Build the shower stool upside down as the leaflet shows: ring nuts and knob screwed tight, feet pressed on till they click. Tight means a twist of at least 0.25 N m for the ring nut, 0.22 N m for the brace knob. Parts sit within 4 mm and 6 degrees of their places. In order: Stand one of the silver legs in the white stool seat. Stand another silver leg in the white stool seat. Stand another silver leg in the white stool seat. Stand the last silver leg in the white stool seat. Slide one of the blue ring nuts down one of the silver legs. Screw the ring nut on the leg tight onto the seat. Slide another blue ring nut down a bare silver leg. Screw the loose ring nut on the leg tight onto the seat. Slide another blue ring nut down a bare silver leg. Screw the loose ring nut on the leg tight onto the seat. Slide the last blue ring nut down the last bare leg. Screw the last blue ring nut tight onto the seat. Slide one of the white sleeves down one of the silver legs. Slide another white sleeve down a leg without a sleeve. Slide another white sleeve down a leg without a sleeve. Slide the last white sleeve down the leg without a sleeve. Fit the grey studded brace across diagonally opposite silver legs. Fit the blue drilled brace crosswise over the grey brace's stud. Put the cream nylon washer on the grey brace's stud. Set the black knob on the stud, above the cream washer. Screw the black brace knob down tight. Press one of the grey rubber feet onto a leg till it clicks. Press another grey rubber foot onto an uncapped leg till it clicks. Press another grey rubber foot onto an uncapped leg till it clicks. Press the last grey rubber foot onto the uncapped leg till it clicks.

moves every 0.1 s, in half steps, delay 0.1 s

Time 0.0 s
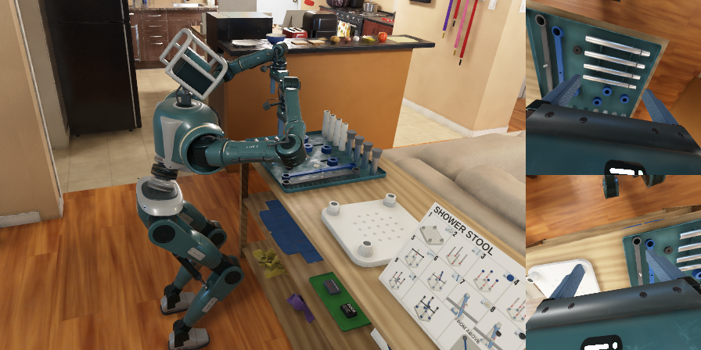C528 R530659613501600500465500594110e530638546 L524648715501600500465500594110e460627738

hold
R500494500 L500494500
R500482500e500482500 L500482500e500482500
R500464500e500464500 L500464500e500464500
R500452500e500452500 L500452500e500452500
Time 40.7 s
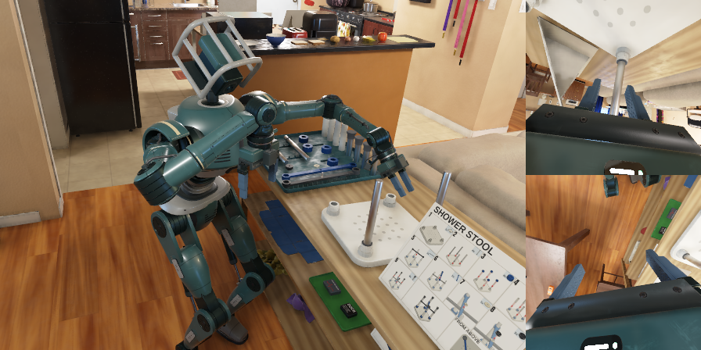C528 R504639486501600500563500578110e446618453 L634677552548571448573500568044e575635648

hold
R500492500e500492500 L500494500e500490500
R500480500e500478500 L500480500e500476500
R500464500e500464500 L500462500e500464500
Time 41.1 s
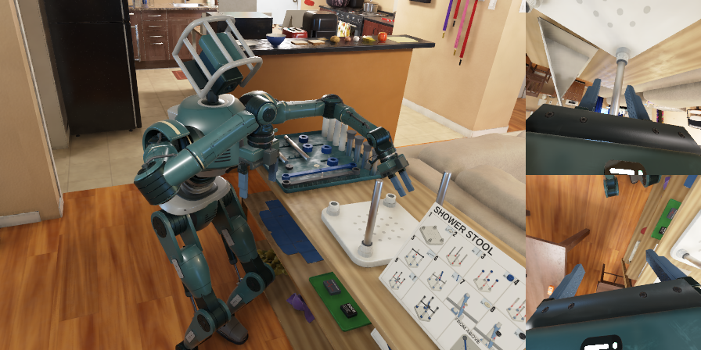C528 R504638486500600499563500578110e446618453 L634676552548571448573501568044e575635648

R500452500e501456502 L500450500e500458500
R500454500e503458501 L500454500e500462500
R500452500e503456501 L500452500e500458500
R500456500e500456500 L498458501e500456500
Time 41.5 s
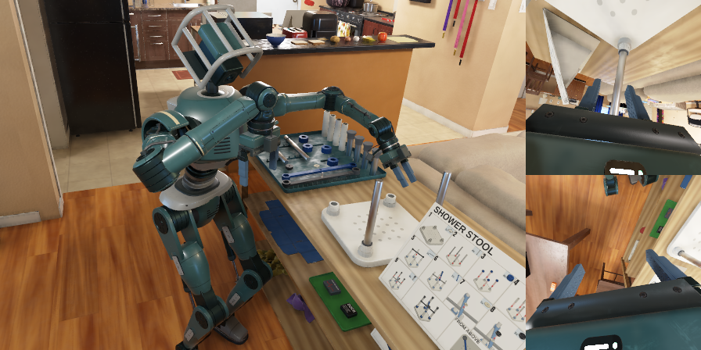C528 R504629486501600500563500578110e446610453 L634666552548571448573501568044e575627648

R500456500e500456500 L500456500e500456500
R500460500e500458500 L500460500e500458500
R500458500e500458500 L500458500e500458500
R500462500e500460500 L500460500e500460500
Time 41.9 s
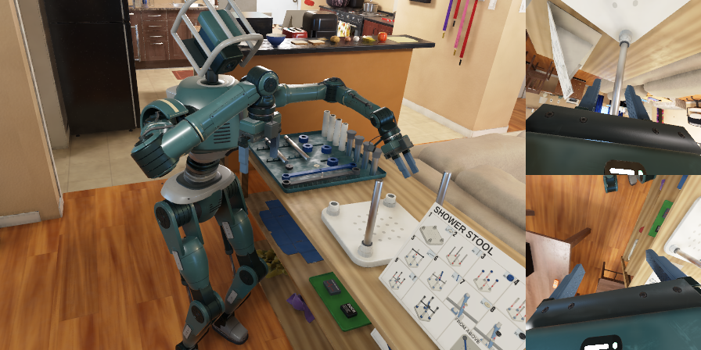C528 R504620486501600499563500578110e446600453 L634657552548571448573501568044e575618648

R500460500e500458500 L500458500e500458500
R500460500e500458500 L500460500e500458500
R500462500e499460498 L500464500e500458500
R500474500e496468497 L500476500e500466500
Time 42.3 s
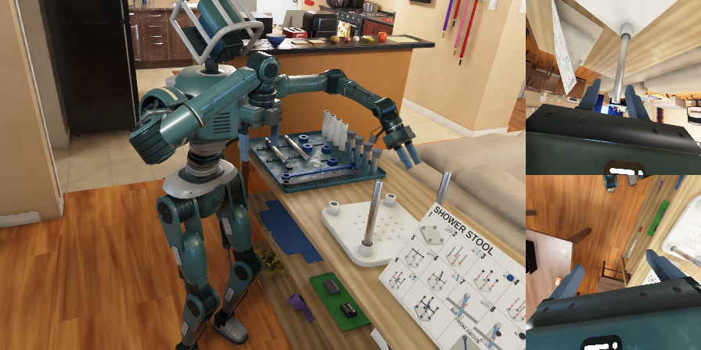C528 R504611486500600499563500578110e446592453 L634649552548571448573501568044e575609648

hold
hold
hold
hold
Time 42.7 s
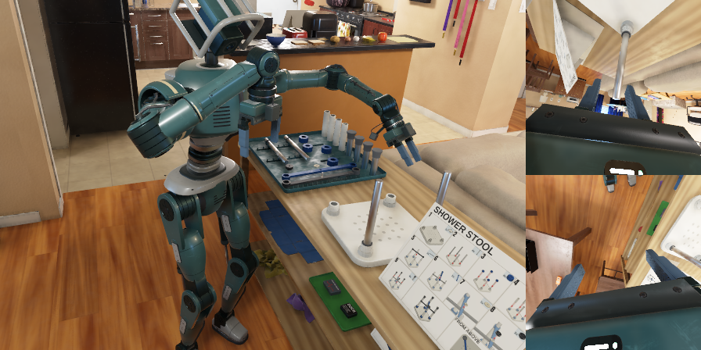C528 R504609486501600500563500578110e446588453 L634647552548571448573501568044e575605648

hold
B500500501
B499501508
B498503519
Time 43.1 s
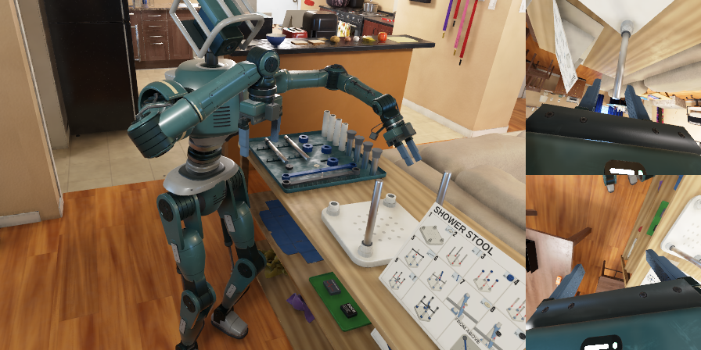C528 R504609486501600500562500578110e447588453 L634647553548571448573500569044e575605649

B496504531
B495505542
B494507553
B494508562
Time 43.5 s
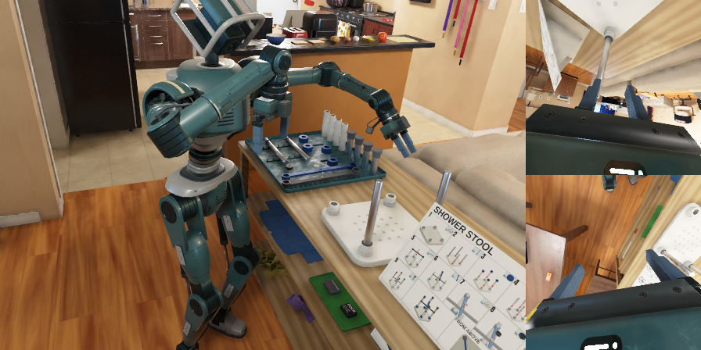C528 R513609493501600500555500584110e456588454 L636647572553571453566500575044e569605659

B493509570
B492509576
B491510580
B491510582
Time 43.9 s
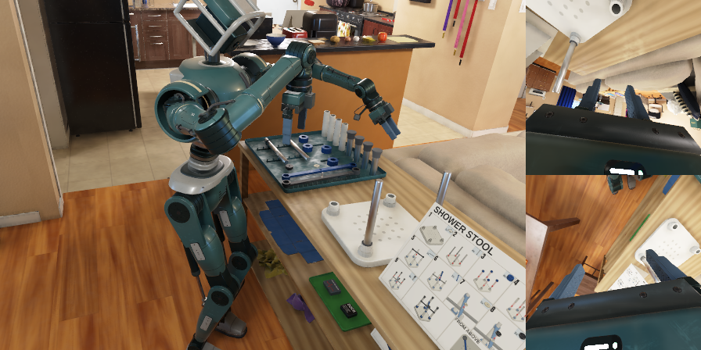C528 R529609511501600500537500593110e480588461 L634647613561571465549501587044e551605684

B491510582
B491510579
B491510577
B492509572
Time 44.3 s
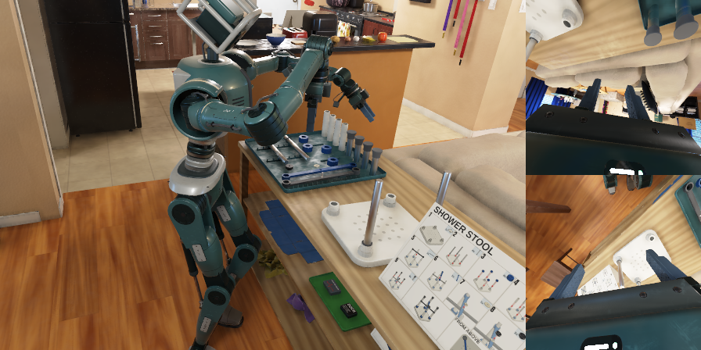C528 R544609538501600500511500599110e513588479 L618647664568571482525501597044e517605713

B493508564
B494507556
B495506546
B497504534
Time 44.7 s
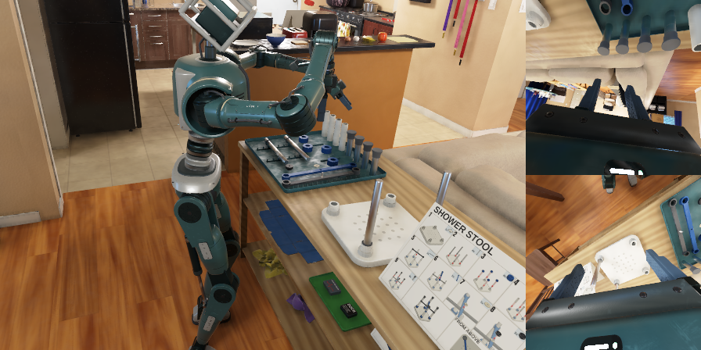C528 R549609555501600500496500600110e526588490 L603647691570571492510501599044e498605723

B498503523
B499501511
hold
hold
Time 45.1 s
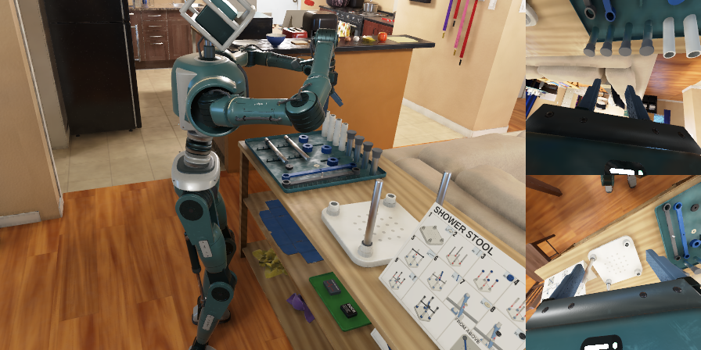C528 R550609561501600500490500600110e532588497 L597647700570571496505501600044e487605727

hold
hold
L479518520508508512500
L458538537516516523500
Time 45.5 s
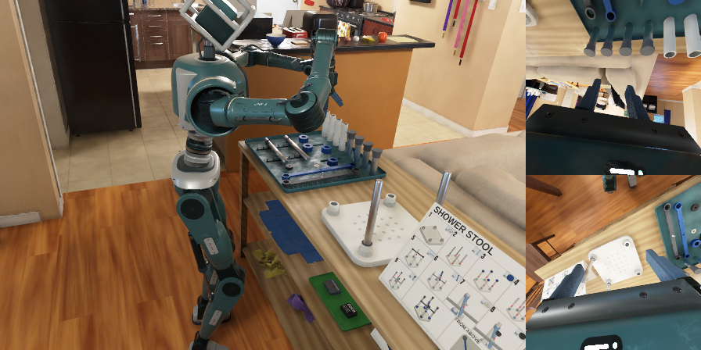C528 R550609561501600500491500600110e532588497 L597647700570571496505500600044e488605727

L446548548519520528500
L446546548519520528500
L446546548522520529500
L447546550522520529500
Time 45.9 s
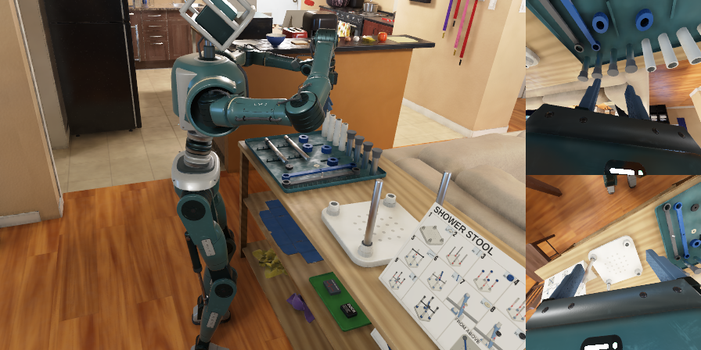C528 R550609561501600500491500600110e532588497 L586656710554584499520488597044e484605729

L447544550519518528500
L445544551519518528500
L447544550521520528500
L447544550522520529500
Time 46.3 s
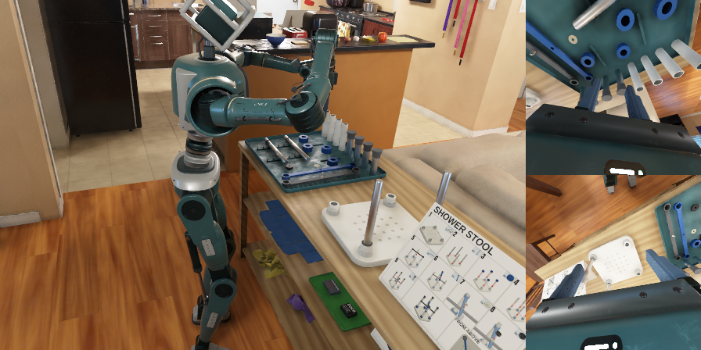C528 R550609561501600500491500600110e532588497 L575666720537593506536480591044e482606729

L447542550522520529500
L447542550522520529500
L448542547521518528500
L447540541519518528500e504498500
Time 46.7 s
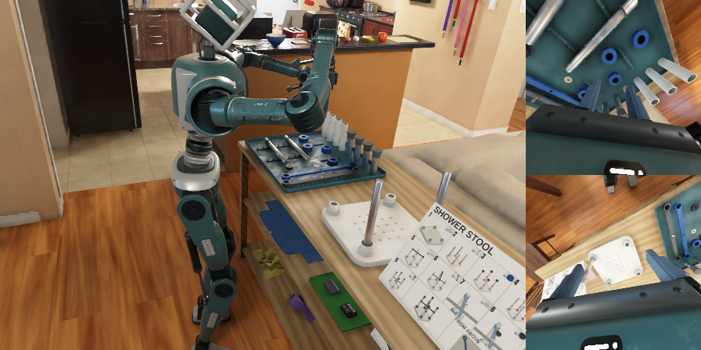C528 R550609561501600500491500600110e532588497 L564675730519597517554476581044e481607729

L446540530519520528500
L446540521521520528500
L445542510522518529500
L444542504522518529500
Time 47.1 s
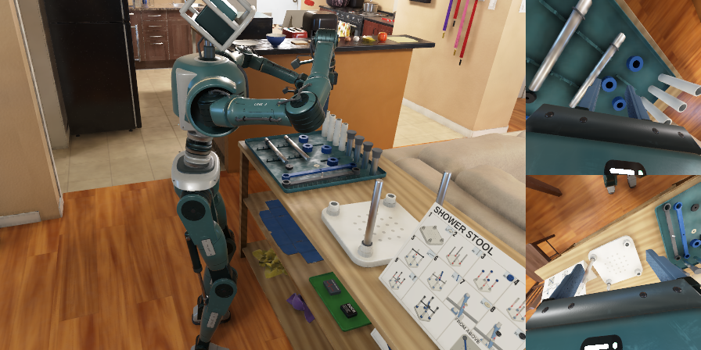C528 R550609561501600500491500600110e532588497 L553684736502596529569477569044e481607729

L444540495522520529500
L443540489521520528500
L443540482521520528500
L443542475519520528500
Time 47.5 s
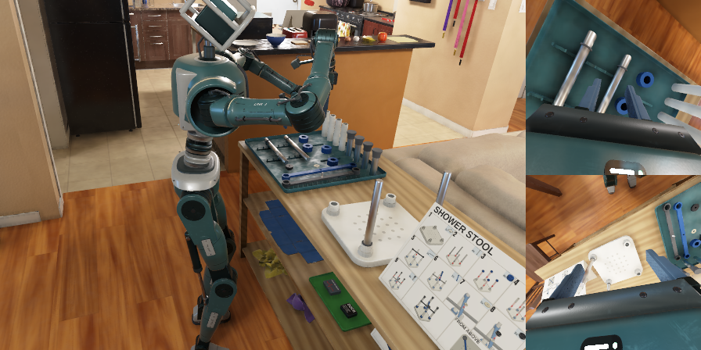C528 R550609561501600500491500600110e532588497 L540693734487588546583484554044e483610728

L443540473519520528500
L443538473521518528500
L443538473522518529500
L448536473519518528500e537522481
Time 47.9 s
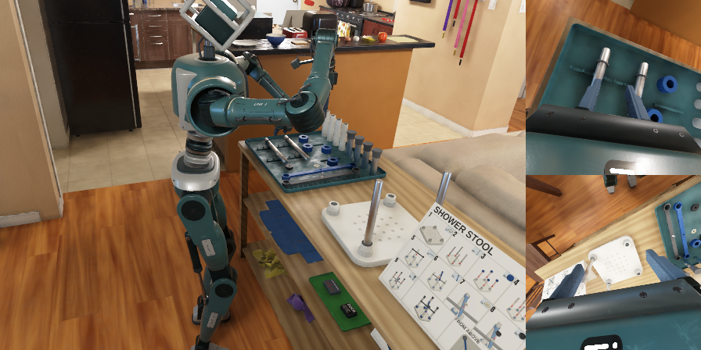C528 R550609561501600500491500600110e532588497 L528702729477576561591495540044e489615726

L467522483511512517500
hold
hold
L500502500500500500500
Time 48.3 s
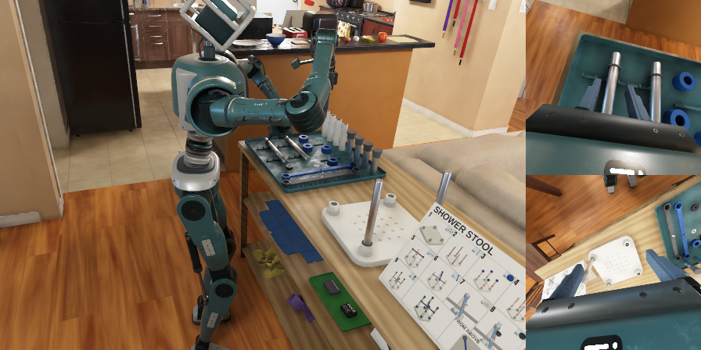C528 R550609561501600500491500600110e532588497 L524705726475571566594500535044e492617724

hold
L502508499
L504546498
L504584495501498502500
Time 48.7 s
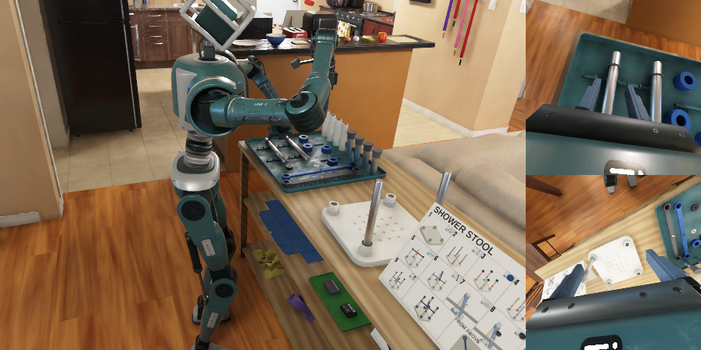C528 R550609561501600500491500600110e532588497 L524706726476571566594500535044e492617724

L503584496
L504556498
L502528499
hold
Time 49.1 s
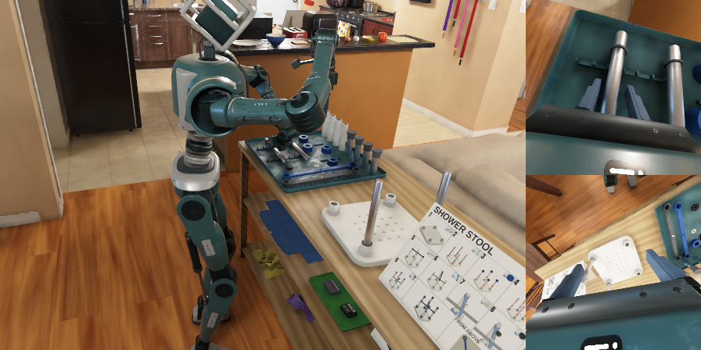C528 R550609561501600500491500600110e532588497 L525721726474570566593501536044e498626719

hold
L500500500499500498460
L500500500499500498460
L500500500500500500462
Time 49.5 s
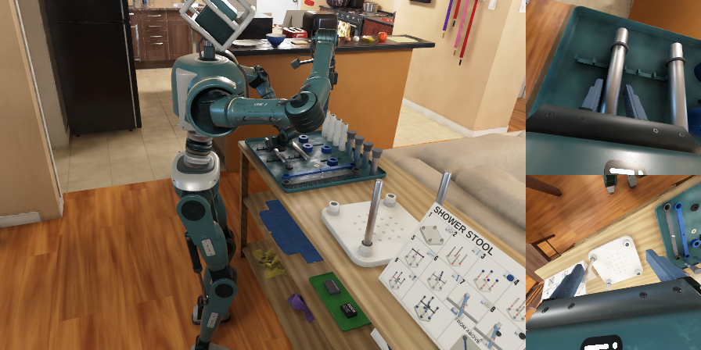C528 R550609561501600500491500600110e532588497 L525722726475571566593500536028e498626718

hold
hold
hold
L500492500
L501454497
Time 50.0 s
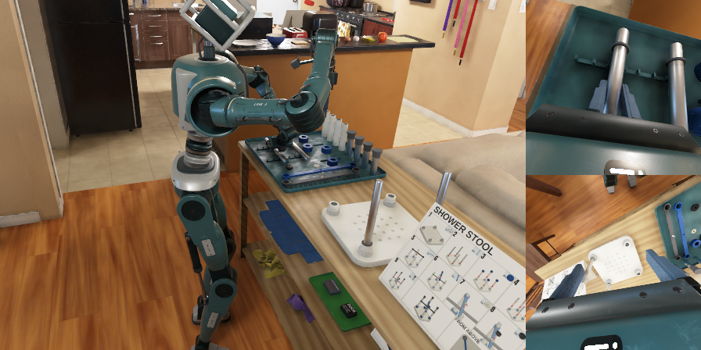C528 R550609561501600500491500600110e532588497 L525722726475571566593500536024e498626718

L505416488497502499500e480448526
L517414455486504498500
L527438421475506499500
L537462396468508499500
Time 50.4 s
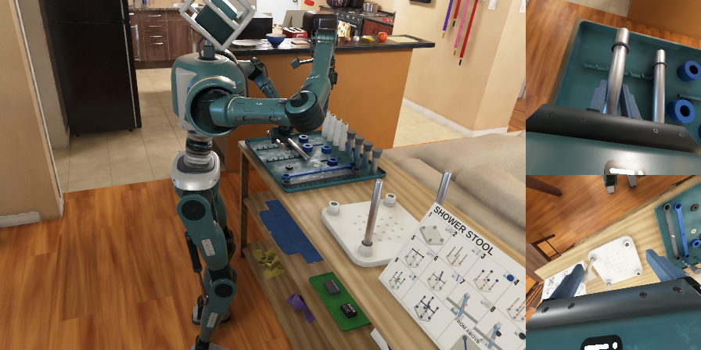C528 R550609561501600500491500600110e532588497 L527707720477575562594501534024e495619722

L540476390465510498500
L541480387463510499500
L540482385462510497500e531496482
L540480385462510497500e531494482
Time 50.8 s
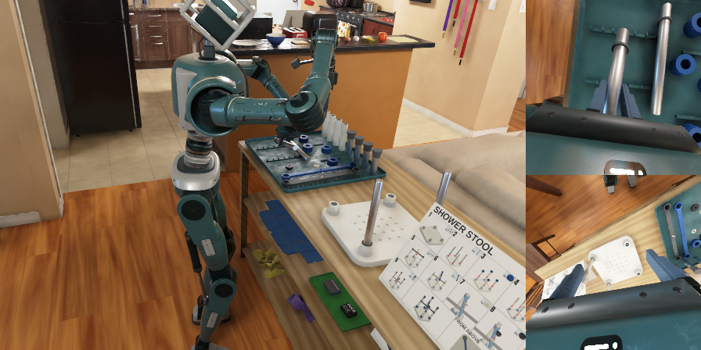C528 R550609561501600500491500600110e532588497 L535701697482588543596508526024e498617721

L542478384462510497500e532496479
L540478385462510497500e531500477
L539478383462510497500e532504475
L539478383462510497500e533508472
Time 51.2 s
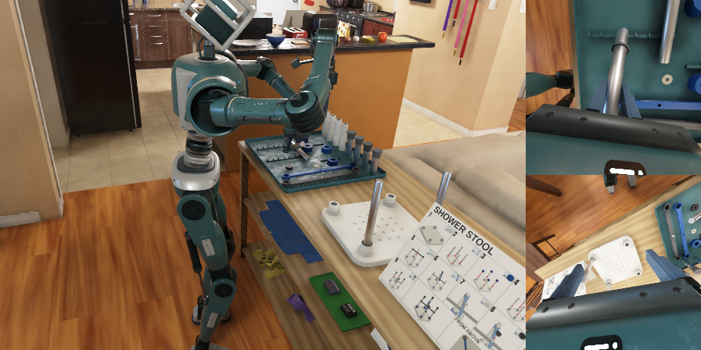C528 R550609561501600500491500600110e532588497 L543697673486597519598511516024e505616717

L541478382461508498500e534510469
L540478385462508497500e533512467
L540476385462510497500e534512465
L539474383462510497500
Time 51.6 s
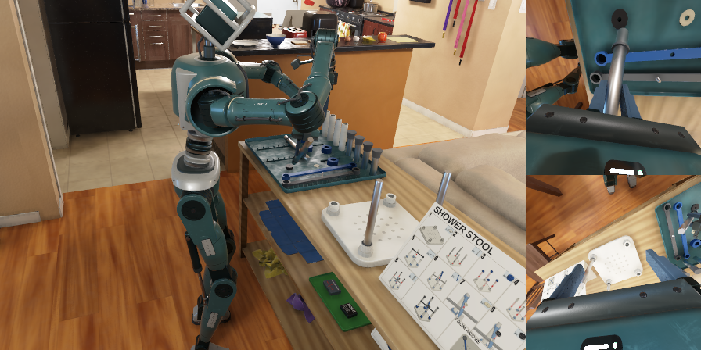C528 R550609561501600500491500600110e532588497 L552691645488599490599512504024e514618708

L538474386462510497500
L538474386462510497500
L539472383462510497500
L539470383462510497500e531520446
